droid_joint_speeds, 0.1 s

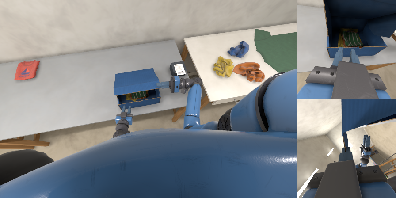R joints 25 -1 93 87 -105 25, 438 -147 1096, 17 98 -7, -40 1 -92, 2. L joints -42 -33 112 -55 -32 64, 376 74 975, 87 -21 -45, -24 -97 0, 26. Torso joints 832. Base. Camera 88 -12 1734, 39 -8 -92, -20 -98 0

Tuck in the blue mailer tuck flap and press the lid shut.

[0.03, -0.06, -0.15, 0.13, 0.09, -0.79, 0.99, -0.23, 0.06, -0.07, -0.17, -0.18, 0.25, 0.73, 0.000, 0.000, 0.000, 0.00]
